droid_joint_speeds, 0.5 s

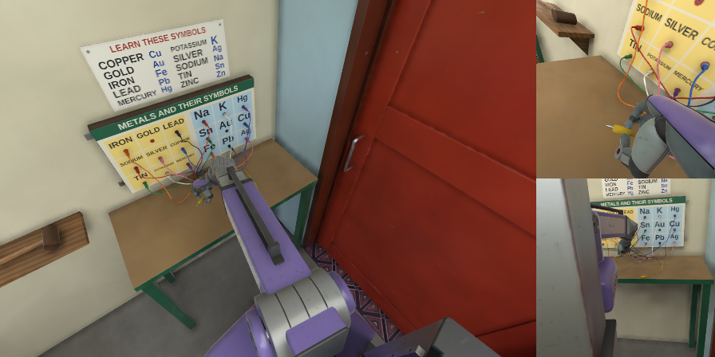R joints 20 78 44 30 -59 -37, 613 -93 71, -14 22 -97, 98 19 -10, 0, tips 17 37 104, 20 58 104, 7 32 71, -8 28 65, -17 31 57. Torso joints 656. Base. Camera 13 116 855, 48 -46 -74, -69 -72 0

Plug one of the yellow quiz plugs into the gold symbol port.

[0.03, 0.06, -0.019, -0.17, 0.07, 0.50, 1.00, 0.000, 0.000, 0.000, 0.000, 0.000, 0.000, 0.000, 0.000, 0.000, 0.000, 0.000, 0.000, 0.000, 0.000, 0.000, 0.000, 0.000, 0.000, 0.000]
